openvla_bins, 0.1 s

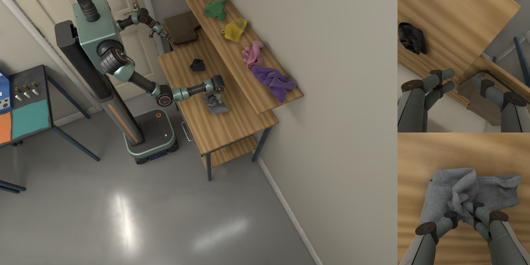R 123 -212 1534, 6 31 95, -56 -78 29, 0, tips 0 -7 146, 12 5 148, -12 6 148. L -238 -701 1694, 55 32 77, -66 -40 63, 28, tips 0 23 145, 12 -22 146, -12 -22 146. Base. Camera 2148, -6 -44 -90

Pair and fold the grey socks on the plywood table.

129 129 128 128 128 128 1 128 128 128 128 128 128 128 128 128 128 128 128 128 128 128 57 128 128 128 128 128 128 128 128 128 128 128 128
